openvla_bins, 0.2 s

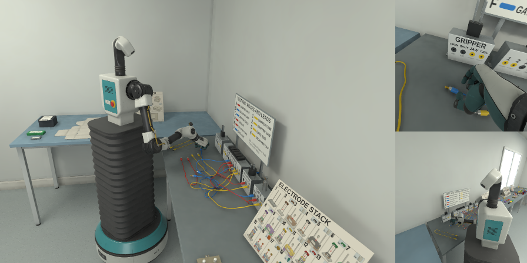R 29 123 1917, -8 68 73, 99 0 11, 12, tips 17 28 106, 18 66 108, 6 44 74, -10 40 66, -21 39 59. Base. Camera 846, 4 -93 -37

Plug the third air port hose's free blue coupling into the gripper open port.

126 136 137 127 128 128 33 128 128 128 128 128 128 128 128 128 128 128 128 128 128 128 128 128 128
